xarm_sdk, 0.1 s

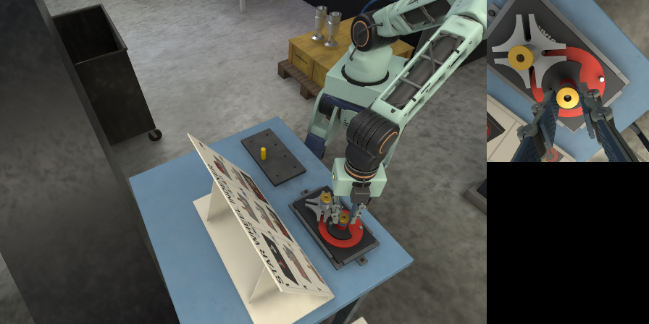R 520 168 972, 1 0 -100, -53 85 0, 27. Base. Camera 961 246 1655, -49 -43 -76, -59 80 -7
arm.set_servo_cartesian([519.6, 167.6, 972.0, -179.8, 0.3, -147.9])
arm.set_gripper_position(166)
base.move(0.0, 0.0, 0.0)

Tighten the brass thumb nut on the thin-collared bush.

arm.set_servo_cartesian([518.2, 168.2, 971.1, -179.9, -0.2, -147.8])
arm.set_gripper_position(235)
base.move(0.0, -0.1, 0.0)
